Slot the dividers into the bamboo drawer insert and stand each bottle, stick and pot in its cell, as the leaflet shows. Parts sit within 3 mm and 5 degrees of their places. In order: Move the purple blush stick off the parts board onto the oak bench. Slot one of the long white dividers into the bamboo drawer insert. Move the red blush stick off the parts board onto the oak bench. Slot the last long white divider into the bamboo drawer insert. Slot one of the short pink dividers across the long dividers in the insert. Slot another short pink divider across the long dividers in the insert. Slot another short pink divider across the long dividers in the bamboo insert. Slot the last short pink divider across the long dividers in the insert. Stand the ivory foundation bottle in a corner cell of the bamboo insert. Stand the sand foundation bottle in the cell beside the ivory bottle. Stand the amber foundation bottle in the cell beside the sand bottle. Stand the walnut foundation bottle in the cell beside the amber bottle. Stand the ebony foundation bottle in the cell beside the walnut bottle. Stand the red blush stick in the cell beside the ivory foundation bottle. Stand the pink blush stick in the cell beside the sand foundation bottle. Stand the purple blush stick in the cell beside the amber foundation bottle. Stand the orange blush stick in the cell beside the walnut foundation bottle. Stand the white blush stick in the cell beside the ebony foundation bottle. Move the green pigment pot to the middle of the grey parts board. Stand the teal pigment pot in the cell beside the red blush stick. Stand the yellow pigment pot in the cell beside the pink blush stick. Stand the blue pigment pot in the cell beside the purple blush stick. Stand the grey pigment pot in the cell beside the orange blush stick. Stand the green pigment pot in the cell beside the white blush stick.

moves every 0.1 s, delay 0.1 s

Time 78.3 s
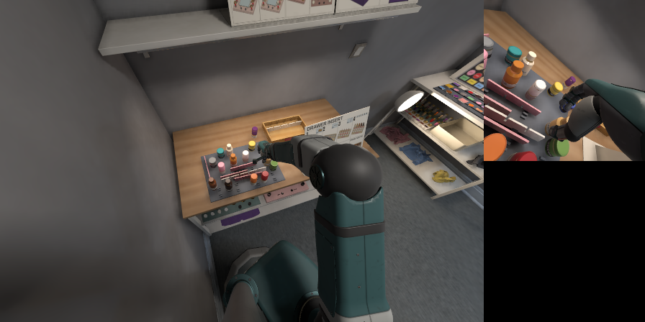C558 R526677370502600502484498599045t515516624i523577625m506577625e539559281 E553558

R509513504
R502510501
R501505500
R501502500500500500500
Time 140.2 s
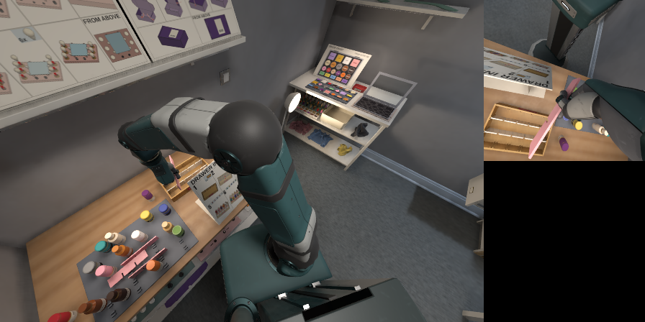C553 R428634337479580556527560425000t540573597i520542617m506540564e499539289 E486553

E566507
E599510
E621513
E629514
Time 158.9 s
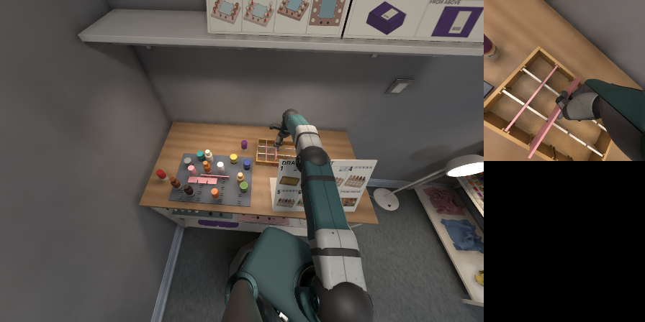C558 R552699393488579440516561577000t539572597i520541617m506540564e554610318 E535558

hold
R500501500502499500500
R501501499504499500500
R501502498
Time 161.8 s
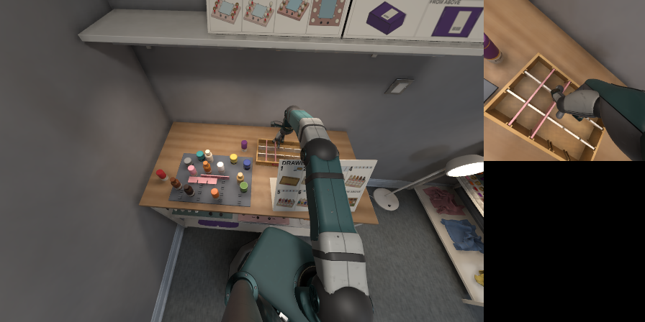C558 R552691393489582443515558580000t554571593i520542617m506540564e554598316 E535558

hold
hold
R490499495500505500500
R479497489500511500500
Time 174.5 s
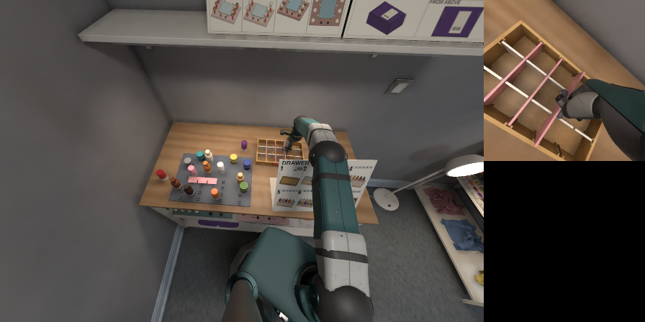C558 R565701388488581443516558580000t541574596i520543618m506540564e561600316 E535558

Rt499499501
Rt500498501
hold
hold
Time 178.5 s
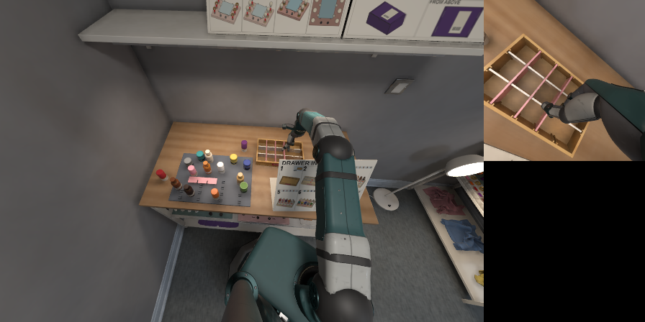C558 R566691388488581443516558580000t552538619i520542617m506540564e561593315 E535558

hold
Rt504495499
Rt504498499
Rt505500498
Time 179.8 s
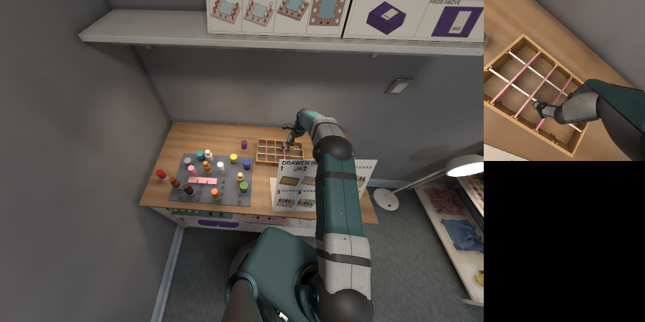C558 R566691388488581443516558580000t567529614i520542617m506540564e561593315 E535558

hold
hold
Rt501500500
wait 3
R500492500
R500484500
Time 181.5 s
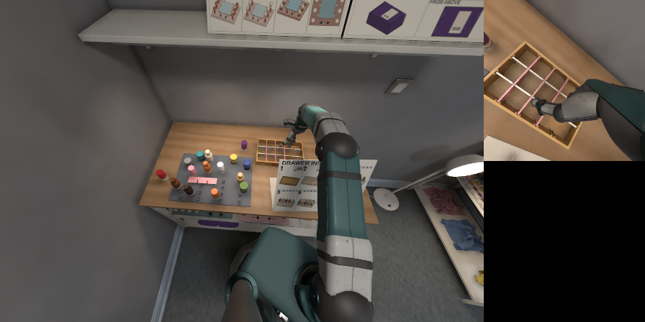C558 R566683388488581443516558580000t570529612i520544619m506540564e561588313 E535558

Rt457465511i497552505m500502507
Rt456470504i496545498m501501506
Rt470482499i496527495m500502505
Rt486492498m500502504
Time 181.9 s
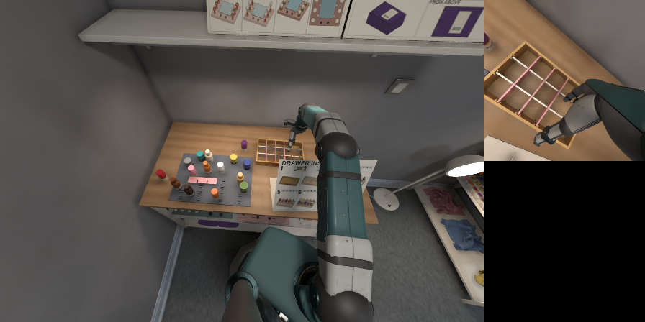C558 R566683388488581443516558580063t525492624i517600626m506542571e561588313 E535558

Rt494497499
hold
hold
R496497500499493500500t500504501i500492501
R491495499498486500500t500512501i500483498
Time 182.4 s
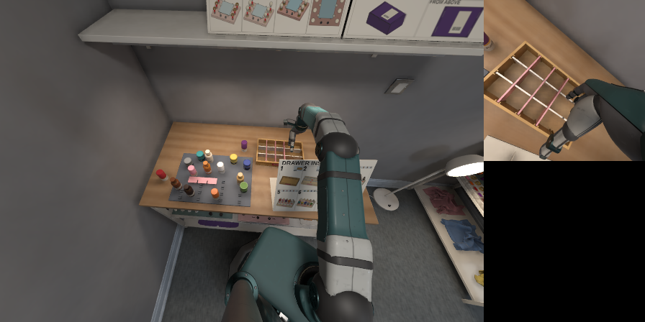C558 R566683388488581443516558580071t515488623i515605624m506544574e561588313 E535558

R485493498496479500500i500484496
R481492497495473501500t500511499i500485486
R480491497494471501500t500510494i501489485
R480490495494470502500t500513487i500496493
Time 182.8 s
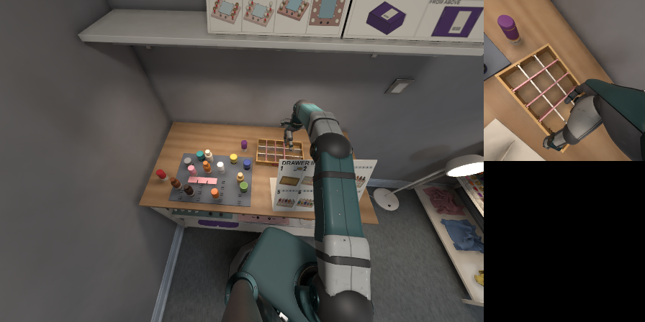C558 R561680387506578438492562578048t515500624i515585619m506544574e557590314 E535558

R480490494494470502500t500512484i500498495
R480490493494471503500t501511496i501494497m500500499
R481491491494471503500t499497503i500499498m501500500
R481490490494471504500t500500497i500501500m501500500
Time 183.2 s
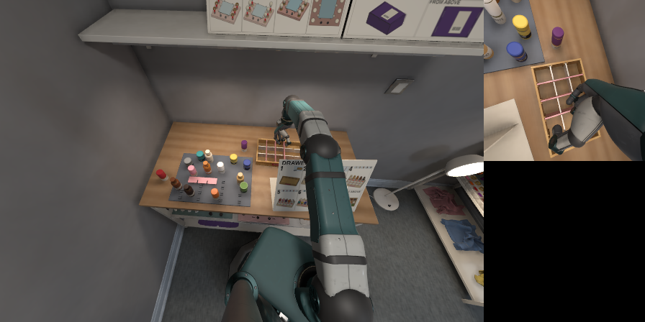C558 R553676384532573440458568560029t516516610i516577608m506544574e551593315 E535558

R482490489494470504500m500500501
R482490488494471504500m499500500
R482490487494471505500
R483490486494471505500t500500499
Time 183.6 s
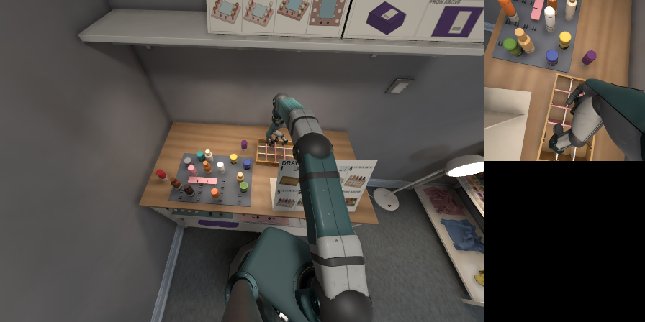C558 R545672380552571453433568529029t516516608i516578608m506544575e545590314 E535558

R484489484494471506500
R485489481493471506500
R486489478493471506500
R487489476493472507500
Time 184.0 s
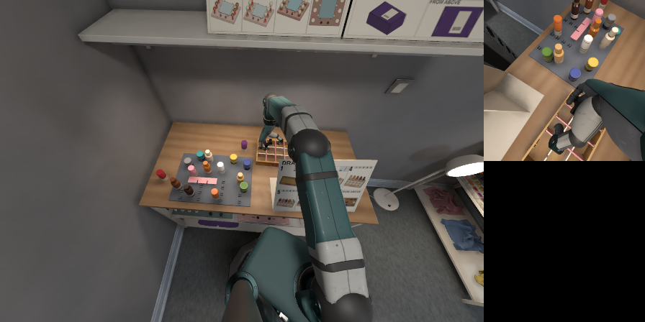C558 R538667374563573472423563490029t516516607i516578608m506544574e539583311 E535558

R488489473493472507500
R490489471492472508500
R491489470492472508500
R492488469492472509500
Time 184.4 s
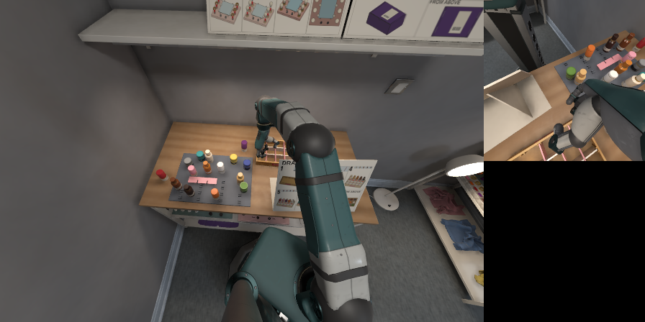C558 R533663363562578492429552452029t516516607i516578608m506544574e535571305 E535558

R493488468491473509500
R494488467491473509500
R495489467491473510500
R496489466490473510500
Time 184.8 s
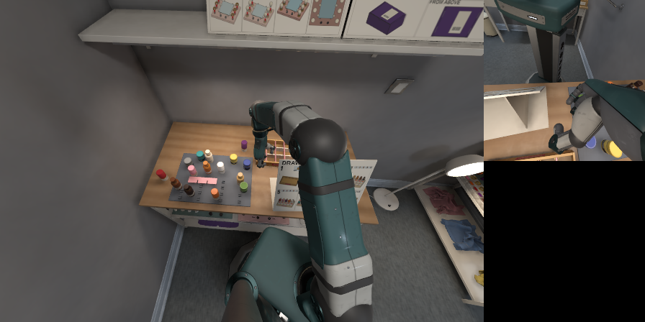C558 R528658349551586506451535420029t516516607i516578608m506544574e533560297 E535558

R497488465490474511500
R498488464490474511500
R498488464489475511500
R499489466490476511500
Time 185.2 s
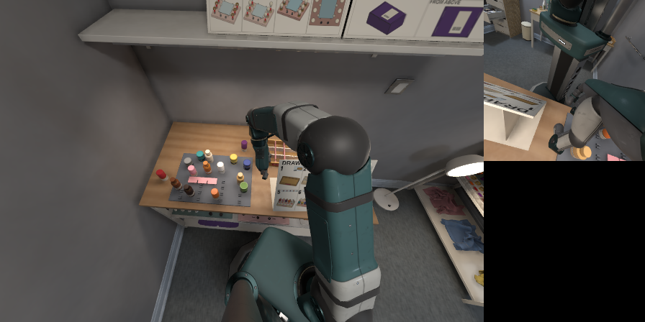C558 R526653334533594511483517403029t516516607i516578608m506544574e533550287 E535558

R500492473492481509500
R500494481494488506500
R500497492496494503500
hold
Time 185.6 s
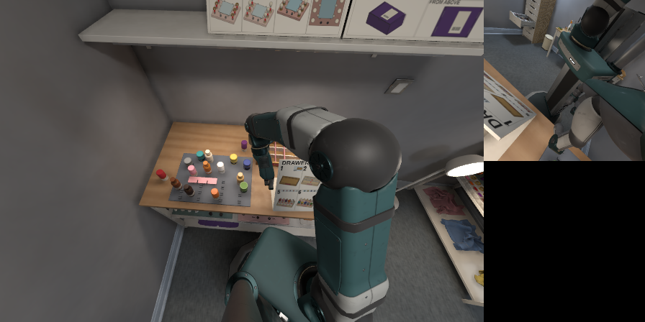C558 R524650322517598507510505401029t516516607i516578608m506544574e533544280 E535558

R501500500
hold
hold
B499500496
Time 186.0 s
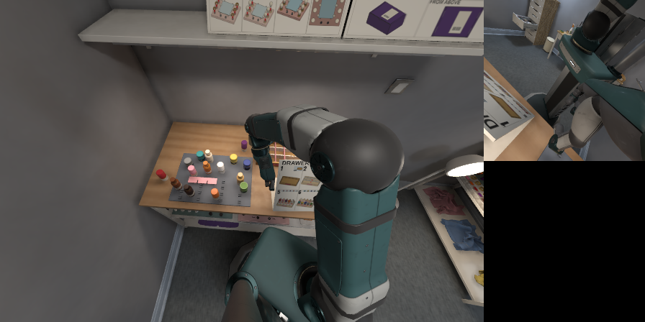C558 R525650321516599505512503401029t516516607i516578608m506544574e533544279 E535558

B498500487
R500500500 B496500477
B495500467
R501500500 B493500459
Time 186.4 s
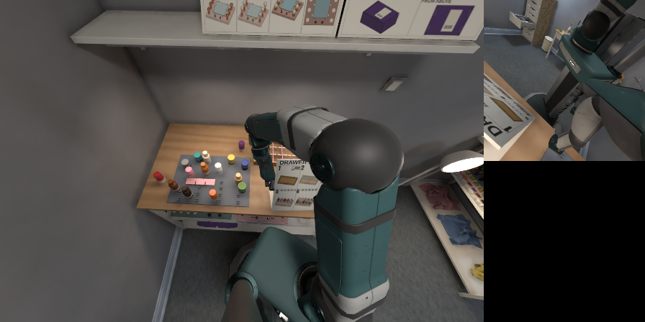C558 R525650321516599505512503401029t516516607i516578608m506544574e533544279 E535558

B492500451
B491500444
B490501437
R501500500 B489501431
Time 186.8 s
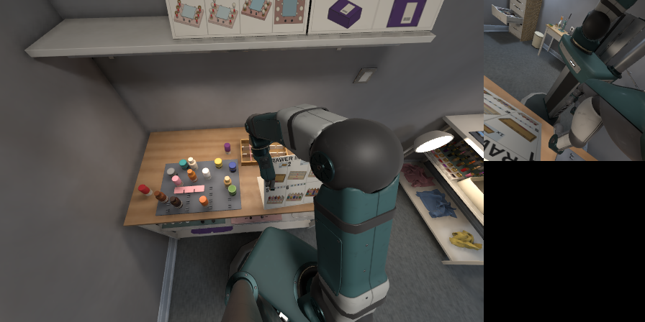C558 R525650321516599505512503401029t516516607i516578608m506544574e534544279 E535558

B488501427
B487501424
B486501421
B486501419
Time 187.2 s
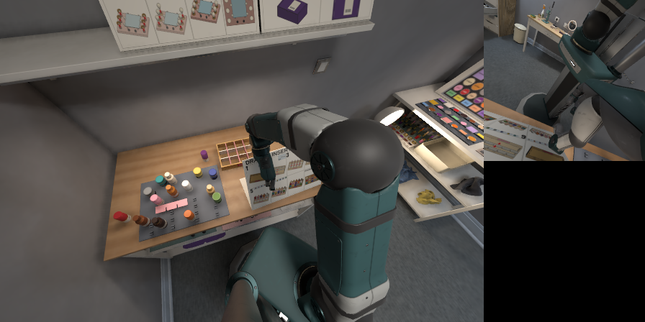C558 R525650321516599505512503401029t516516607i516578608m506544574e535544279 E535558

B487501419
B487501419
B487501421
B487501424
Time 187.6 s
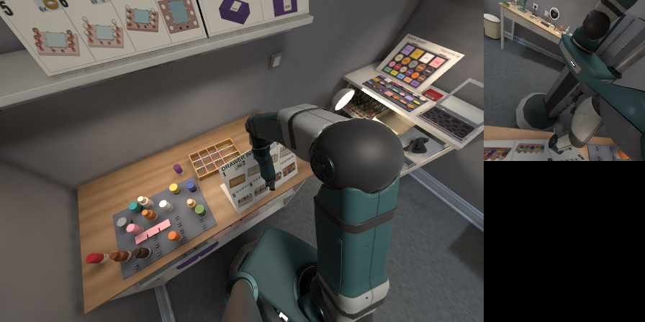C558 R525650321516599505512503401029t516516607i516578608m506544574e533544279 E535558

B488501428
B489501433
B490501439
B491501446
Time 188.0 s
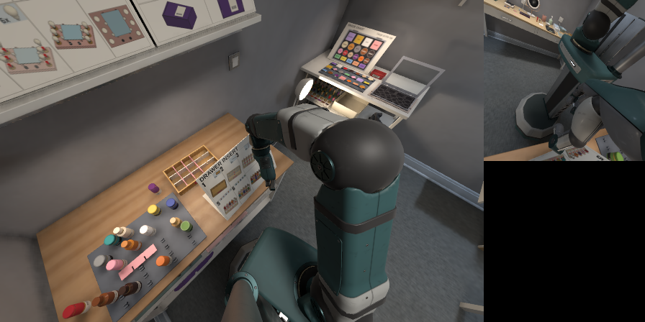C558 R525650321516599505512503401029t516516607i516578608m506544574e534544279 E535558

B492501453
R499500500 B494501462
B495501471
B497500480
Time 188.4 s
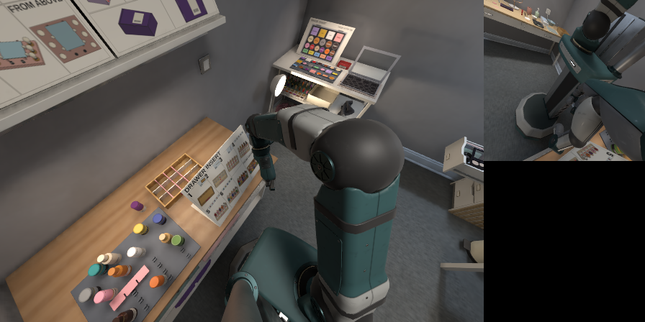C558 R525650321516599505512503401029t516516607i516578608m506544574e533544280 E535558

B498500489
R499500500 B497500496
B491500500
B481500501
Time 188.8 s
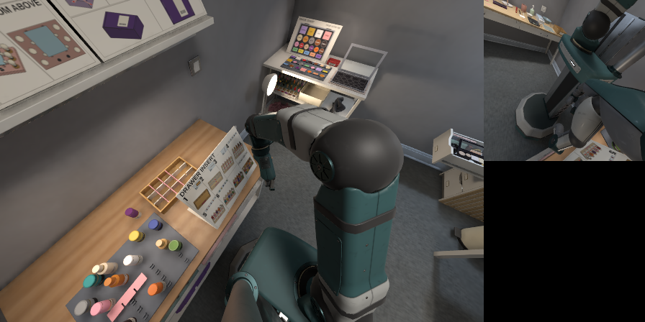C558 R525650321516599505512503401029t516516607i516578608m506544574e533545279 E535558

R499499498 B470500501
B459500502
B451500502
B444500502
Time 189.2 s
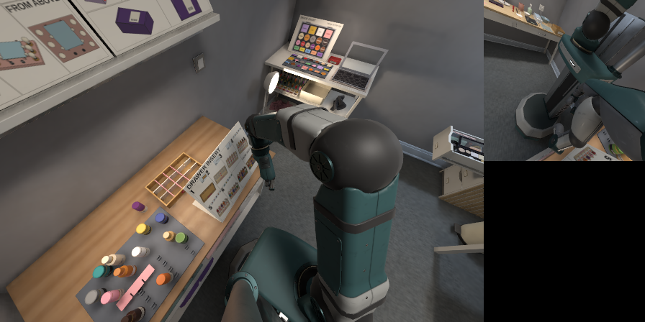C558 R524650321516599505512503401029t516516607i516578608m506544574e533545279 E535558

B439500501
B435500501
B433500501
B434500501
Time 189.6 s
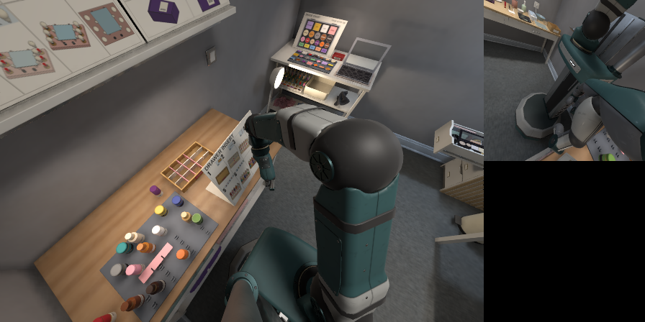C558 R524650321516599505512503401029t516516607i516578608m506544574e533544279 E535558

B436500501
B440500500
B445500500
B452500500
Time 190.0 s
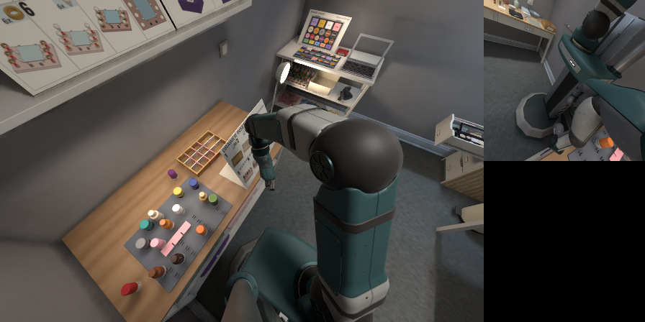C558 R525650321516599505512504401029t516516607i516578608m506544574e533544280 E535558

B461500501
B471500501
B481500500
hold
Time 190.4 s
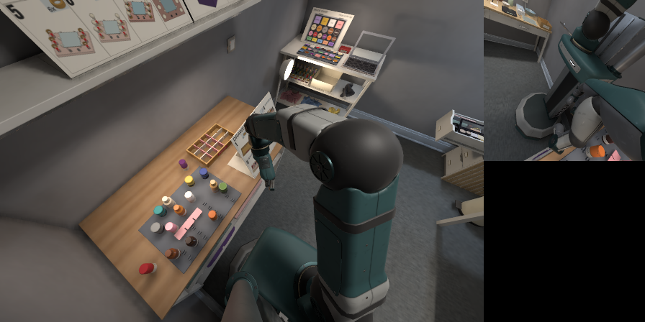C558 R525649322516598506512504401029t516516607i516578608m506544574e534544280 E535558

B499500504
B502500513
B503500524
B504500535
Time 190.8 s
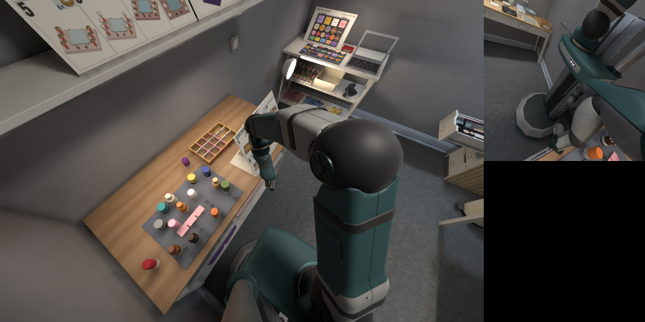C558 R524650321516599505512503401029t516516607i516578608m506544574e533544279 E535558

R499500500 B504500544
B505500553
R499500499 B506501561
B507501567
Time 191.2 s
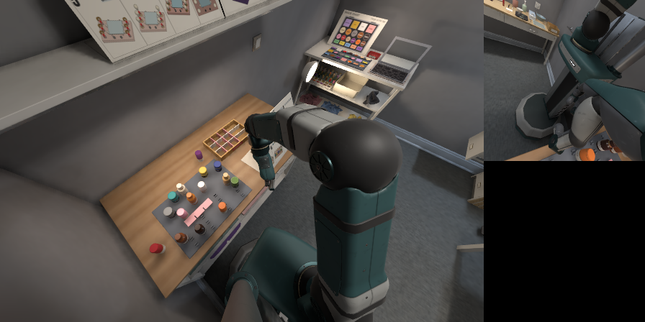C558 R524650321516599505512503401029t516516607i516578608m506544574e533545279 E535558

B507501571
B507501575
B507501578
B508501579
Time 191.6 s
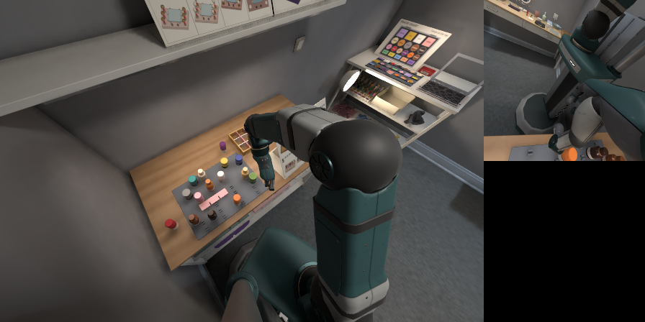C558 R524650321516599505512503401029t516516607i516578608m506544574e533545279 E535558

B508501578
R500500500 B507501576
B507501572
B506501567
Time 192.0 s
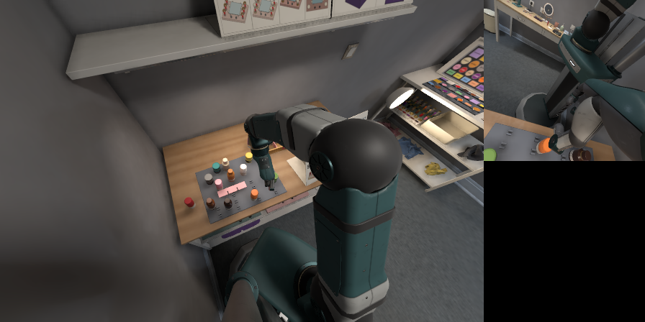C558 R524650321516598505512503401029t516516607i516578608m506544574e533545279 E535558

B506501560
B505501554
B504501545
R501500500 B503501536
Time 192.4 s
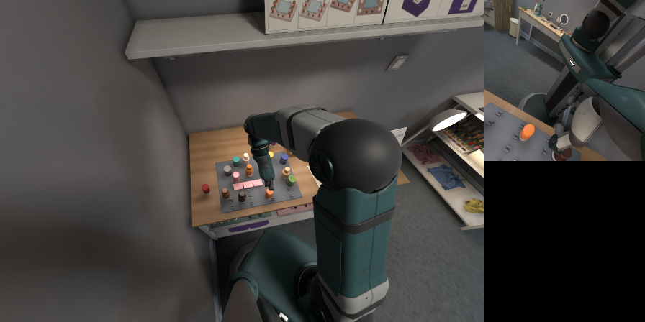C558 R524650321517598505512503401029t516516607i516578608m506544574e533545279 E535558

B502501526
B501501515
R501500500
hold
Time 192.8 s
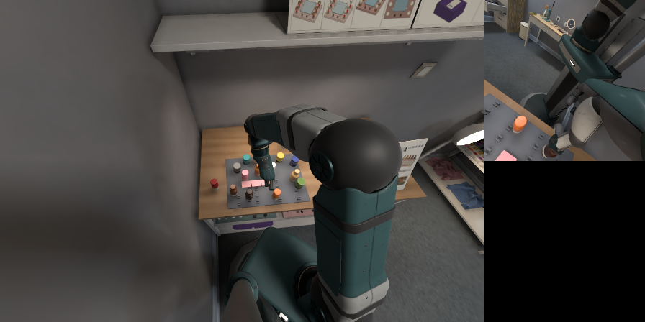C558 R524650321516598505512503401029t516516607i516578608m506544574e533545279 E535558

hold
hold
R497509507 B500500500
R493519515500499501500
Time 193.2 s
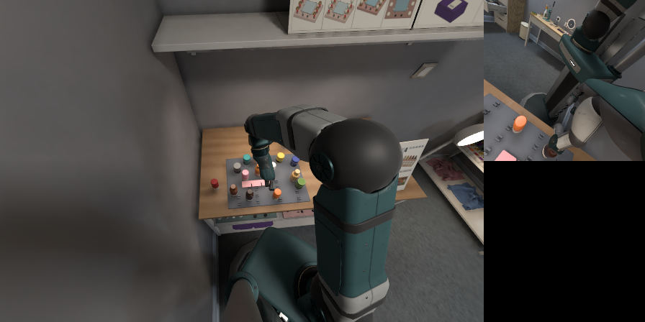C558 R524650321516599505512503401029t516516607i516578608m506544574e533545279 E535558

R489529524500498501500
R487536530500498501500
R486540532500498501500
R487540531501498502500
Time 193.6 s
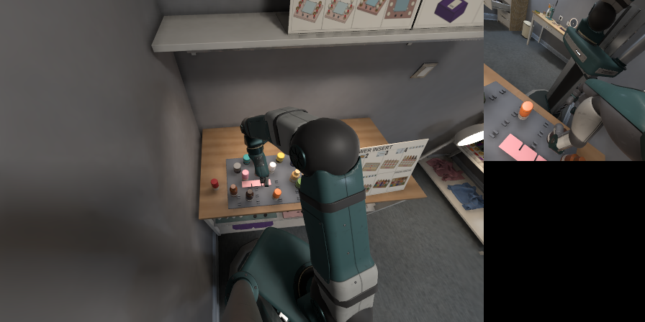C558 R520661331515599505514503401029t516516607i516578608m506544574e529555290 E535558

R489540524
R492540517501499501500
R496537509501499501500
R498534503
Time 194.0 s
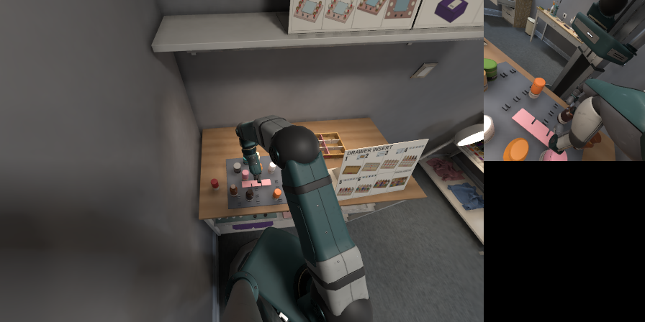C558 R515679342514599505516503401029t516516607i516578608m506544574e524571302 E535558

R500529500
R500525500
R500520500
R500516500
